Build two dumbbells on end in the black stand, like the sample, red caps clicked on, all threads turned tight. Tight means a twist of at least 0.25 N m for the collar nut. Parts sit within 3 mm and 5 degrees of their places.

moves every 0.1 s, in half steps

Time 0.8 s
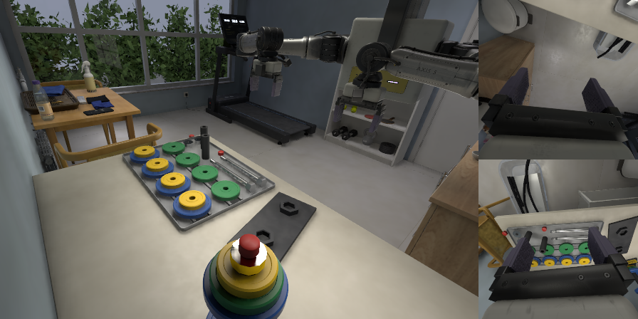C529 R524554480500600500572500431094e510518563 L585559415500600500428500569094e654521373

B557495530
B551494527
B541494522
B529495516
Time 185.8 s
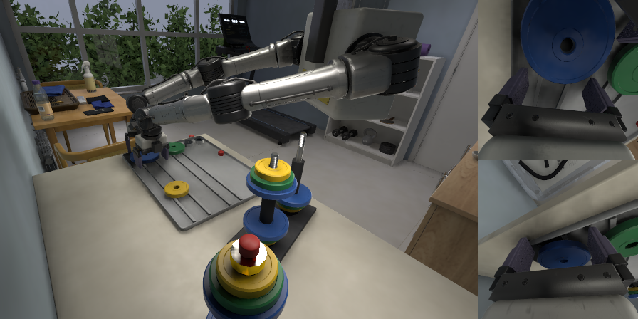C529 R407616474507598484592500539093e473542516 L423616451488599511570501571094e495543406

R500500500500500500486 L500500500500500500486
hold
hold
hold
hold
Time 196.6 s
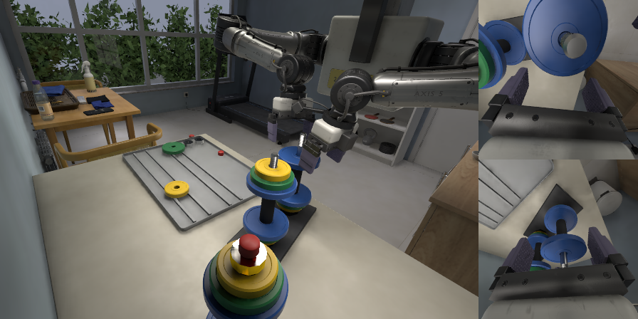C529 R538566408504599483597500522094e491506482 L552569378491599514582500557094e631512342

R469458525503500503500 L508458485
R449478533504502502500 L505456485500498500500
R426504546507502502500e476494563 L503456473500494500500
R408526557510502502500e476506568 L506460459500492500500
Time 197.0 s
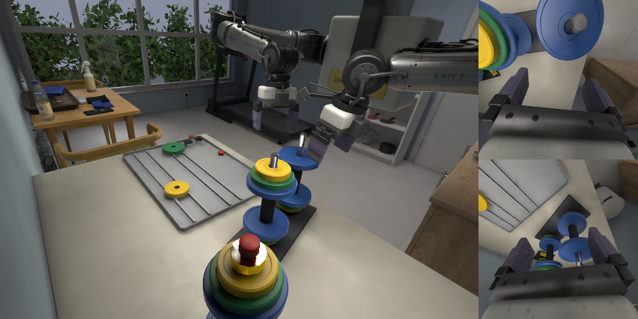C529 R525564417502599487598501521094e488503492 L553560373490599513580500560094e634508342

R399540562510502502500e475520574 L508464441500492500500
R399546562510502502500e480524570 L512468430500492500500
R398546563510502502500e484522569 L512474421500490500500
R397546562510502502500e489520562 L512480418500490500500
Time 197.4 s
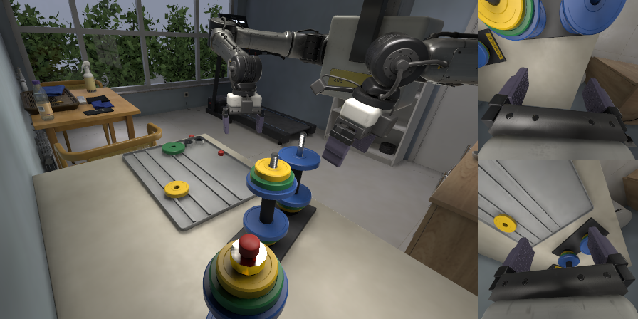C529 R503573430501600494598500520094e483507508 L555553358489599513576500565094e641505341

R398546563511502503500 L512484418500490500500e523494498
R398546563511502503500 L512484418500490500500e518490499
R397546562510502502500 L512484418500490500500
R398548560510502502500 L514486420500490500500
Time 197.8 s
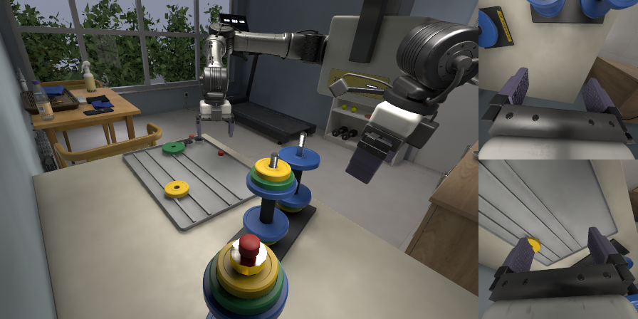C529 R480584444500600502598499519094e481512520 L558550340488598513571499570094e645504341

R398546563511502503500 L513486426499490499500
R399546562510502505500 L509488432497492500500
R398546560508502503500e501518518 L507488445499494501500
R398546560510502502500e501520507 L508492455500496500500
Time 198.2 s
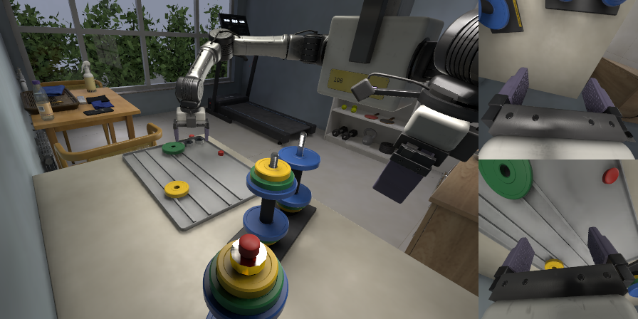C529 R458594458499600510598500517094e481517526 L560547326487598512567500574094e645505341

R402546559510502502500e501522499 L506494465
R410550555508502503500 L503494476500498500500
R429554543508502503500 L501498486
R451554529 L502500493
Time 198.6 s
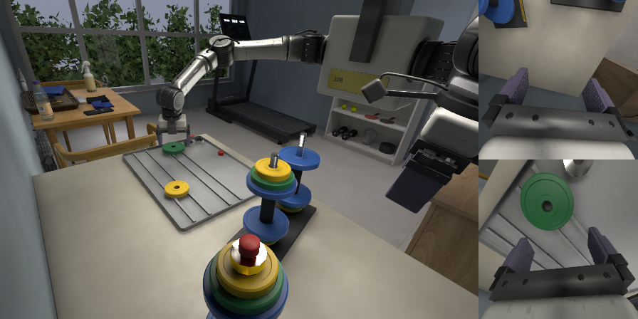C529 R440605469498599516599500516094e482524524 L561546321487598512566499575094e644504341

R474542513503500503500
R490528504
R499514499
R499504499500500500500
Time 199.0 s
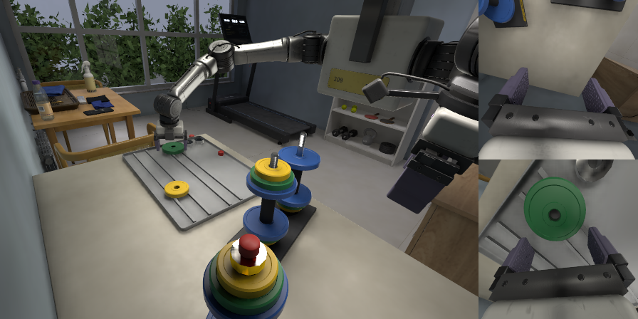C529 R438611470497598517599500516094e482528521 L561546321487599512566500575094e644504341

R500500497
hold
hold
hold
R500506500
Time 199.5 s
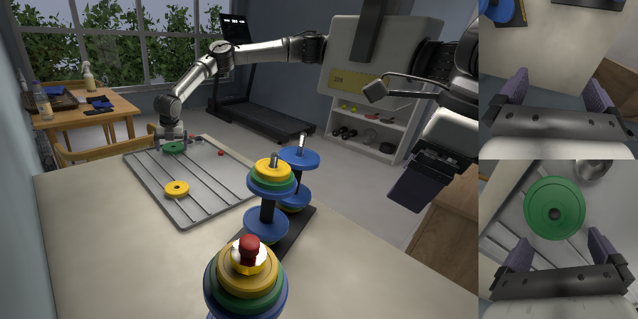C529 R438611470497598517599500516094e482528521 L561546321487599512566500575094e644504341

R500512500
R501516501
R500516508
R496512520
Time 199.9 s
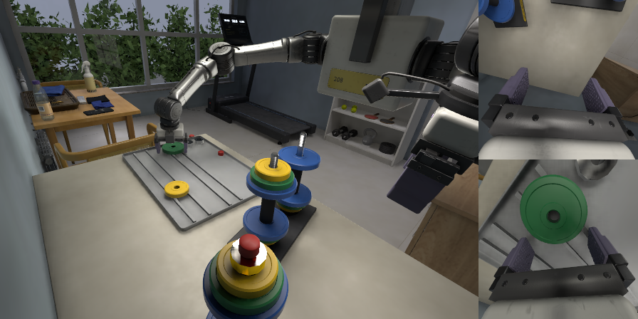C529 R438614471497598517599500516094e482530521 L561546321487599512566500575094e644504341

R494506529
R494502535
R494502535
R494504529e500494521
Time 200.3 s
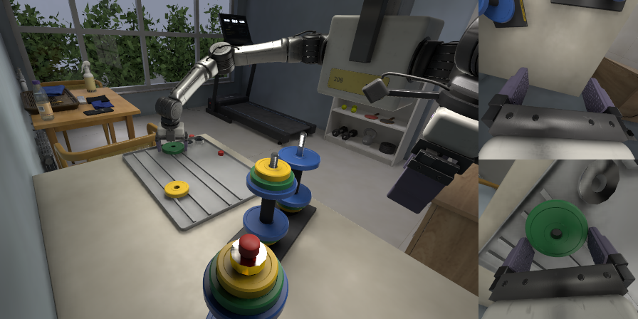C529 R437615478497598517599500516094e482530526 L561546321487599512566500575094e644504341

R496506522e499494511
R498506513
R500508506
R500506503
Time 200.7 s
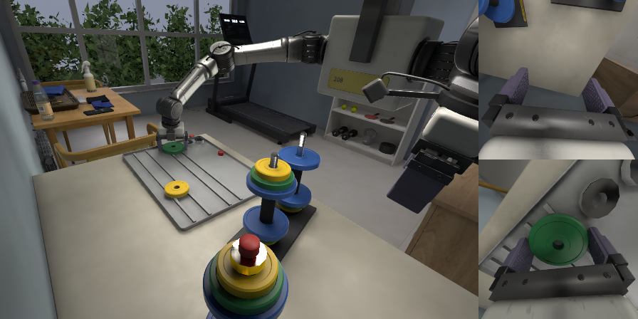C529 R436616481497598517599500516094e482530528 L561546321487599512566500575094e644504341

hold
hold
R500500500500500500460
R500500500500500500460
R500500500500500500460
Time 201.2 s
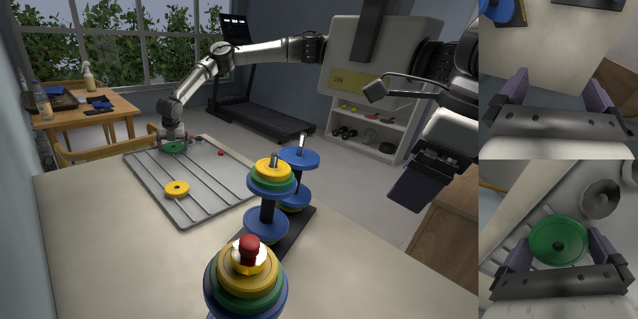C529 R436616481497598517599500516094e483530528 L561546321487599512566500575094e644504341

hold
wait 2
R500486500
R501470499500498500500
R502446493500492500500
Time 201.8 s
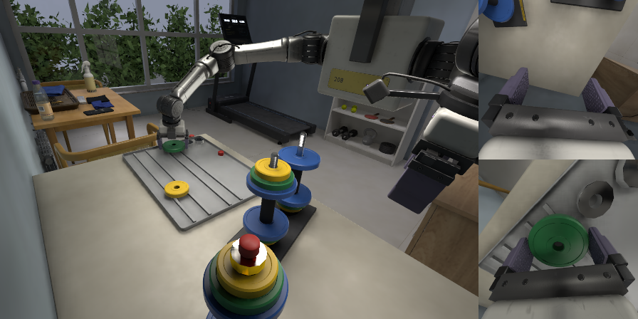C529 R437613481497598517598500517093e482528529 L561546321487599512566500575094e644504341

R508426488500484500500
R524418476500468500500
R543424461500452500500e498454515 Le500502500
R559432446500440500500e498456507
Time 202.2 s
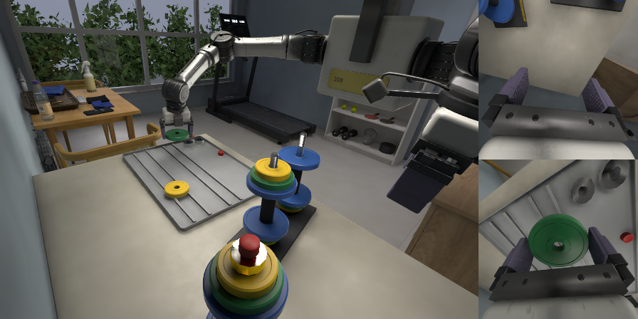C529 R444597475492598516590500544093e482520534 L561546321487599512566500575094e644504341

R571436435500434500500e497464497
R575440431499432499500e499468490
R578444429499432499500e498468477
R580444427500432500500e498472472
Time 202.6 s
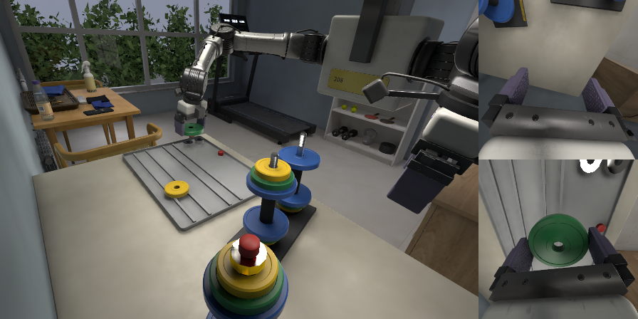C529 R461585460486599509556500583093e482512532 L561546321487599512566500575094e644504341

R580444427500432500500e499472463
R578444429500434500500e500470459
R578446429500434500500e502470455
R581446429500432500500e504470451
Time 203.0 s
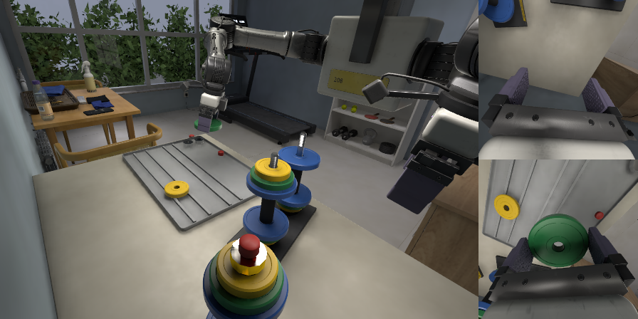C529 R478574445483598502508500600093e482506523 L561546321487599512566500575094e644505341

R581444429500432500500e505472446
R581444429500434500500e507476445
R581446429499434499500e511472438
R581444429499432499500e514470438
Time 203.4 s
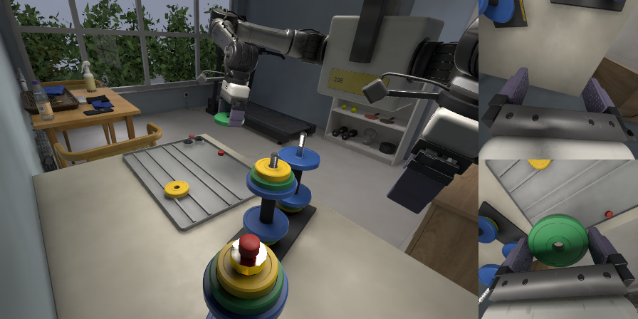C529 R496563429484598493458500591093e483500511 L561546321487599512566500575094e644505341

R581444429500432500500e517470436
R581444429500434500500e520474433
R581444429500434500500e521478434
R582448430500432500500e526482430
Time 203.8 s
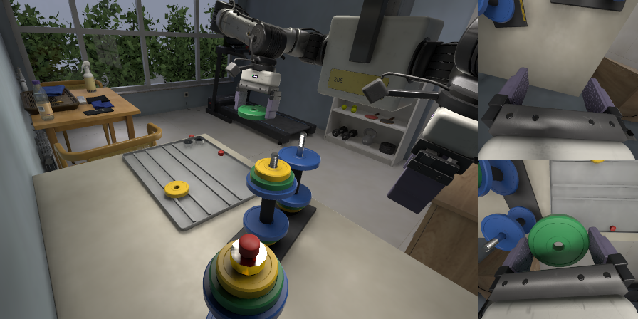C529 R514552414490599486419500558093e488495497 L561546321487599512566500575094e644505341

R582450430499432499500e530482429
R584456429499434499500e536486424
R585464430500436500500e539492424
R576482438499442501500e537502431
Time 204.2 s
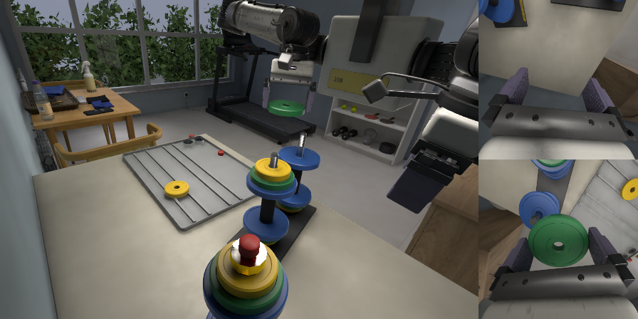C529 R533544398498599483401500512093e495492480 L561546321487599512566500575094e644505341

R565500446497450500500e532512441
R546522461500462500500e523522454
R529536476500474500500e514526468
R513534488500484500500e505522485
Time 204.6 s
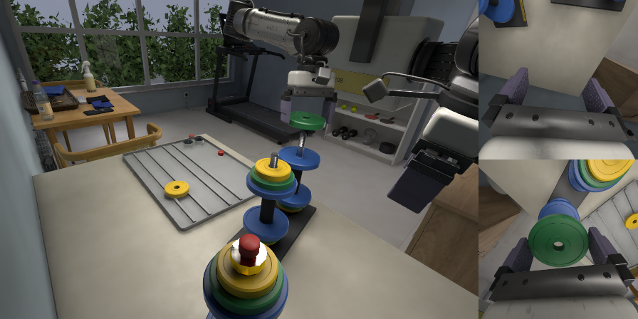C529 R542550391502599483401500486093e500497470 L561546321487599512566500575094e644505341

R503524497e500516494
R499510499e500508497
R497500500500500500500e499502501
Re500498500
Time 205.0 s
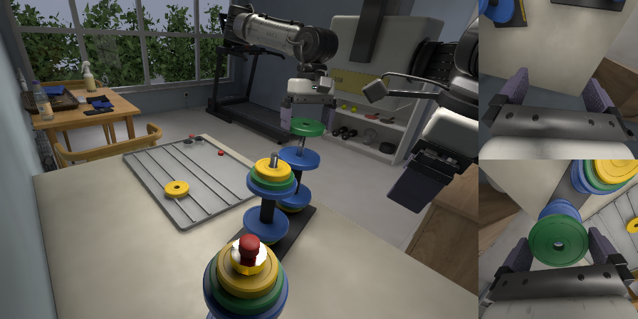C529 R542553391503599483401500484093e501499469 L561546321487599512566500575094e644505341

hold
R500496500
hold
R500498500497500500500
R499500501496500498500
R497504503496500498500
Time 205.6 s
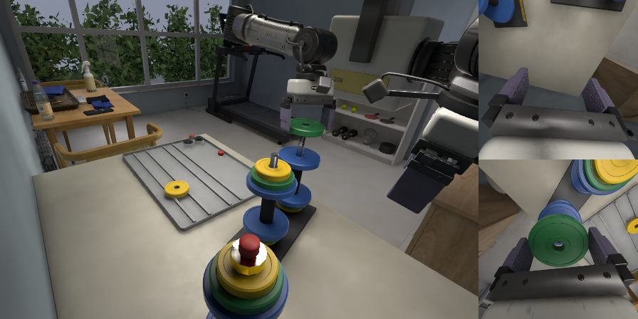C529 R542553391503598482401500484093e500500470 L561546321487599512566500575094e644505341

R499508501
R500510500
R500508500
R500506500
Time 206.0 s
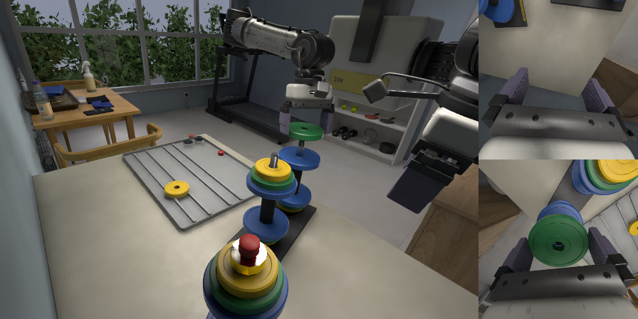C529 R542556391503598481401500484093e499502470 L561546321487599512566500575094e644505341

R497504500
R499500499
hold
hold
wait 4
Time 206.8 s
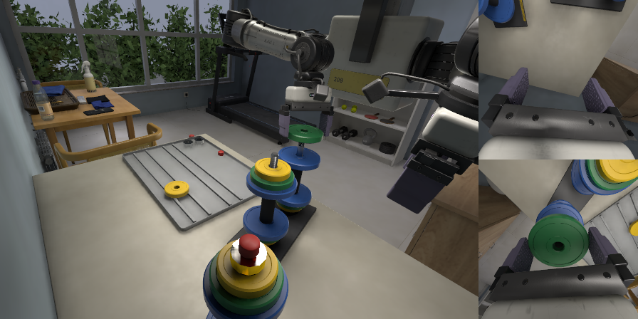C529 R542557391503598481401500484093e499502470 L561546321487599512566500575094e644505341

hold
R497508500e501498499
R497522500e502506496
R500538500e500522494
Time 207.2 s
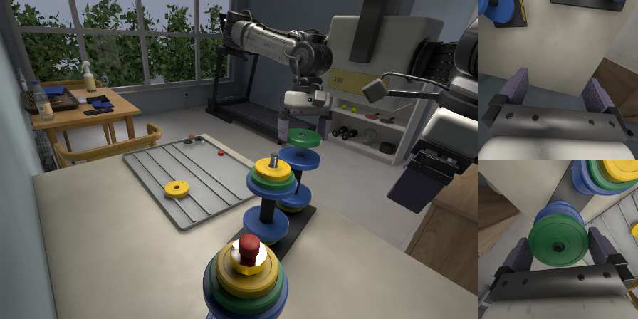C529 R542561391503598481401500484093e499503470 L561546321487599512566500575094e644505341

R500548500e499530496
R500542500e499522499
R500524500e502512496
R500510500e500504500
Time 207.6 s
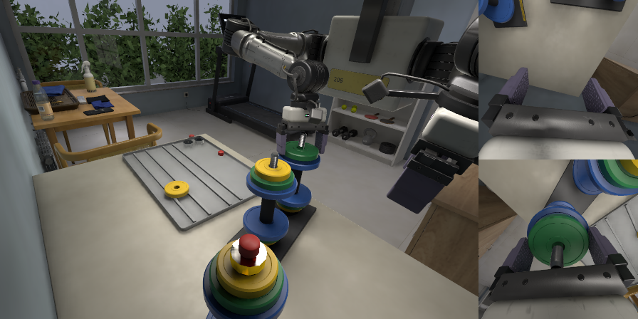C529 R542570391503598481401500485093e499508469 L561546321487599512566500575094e644505341

R500504500
R500500500
R499504499500500500510
hold
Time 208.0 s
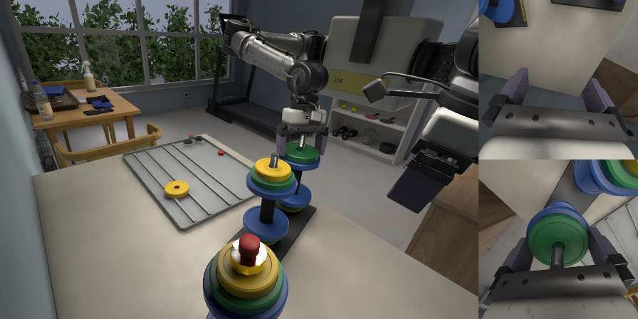C529 R542570391503598481401501484094e499509468 L561546321487599512566500575094e644505341

hold
R500502500
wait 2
R500500500
hold
R500498500
R500494500
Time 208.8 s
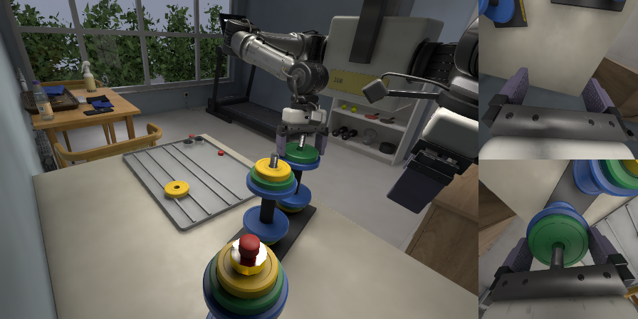C529 R542570391503598481401500485094e499509468 L561546321487599512566500575094e644505341

R500486500
R500482500
R500484500
R500490500
